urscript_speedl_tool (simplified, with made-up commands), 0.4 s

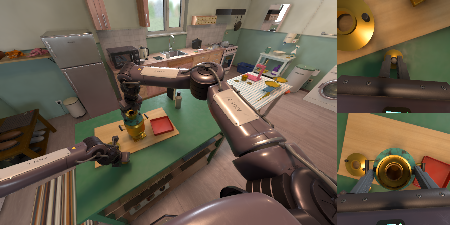R -220 449 495, -25 94 24, 70 0 72, 88. L -261 648 308, -1 93 36, 100 -1 5, 12. Base. Camera 681, 0 67 74, 100 0 0

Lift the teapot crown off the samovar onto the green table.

right: speedl(in_tool([0.001, 0.000, -0.001, 0.00, -0.01, 0.00]), a=5)
right: rq_move(115)
left: speedl(in_tool([0.000, 0.001, 0.000, 0.00, 0.00, 0.00]), a=5)
left: rq_move(187)
set_base([0.000, 0.000, 0.000])
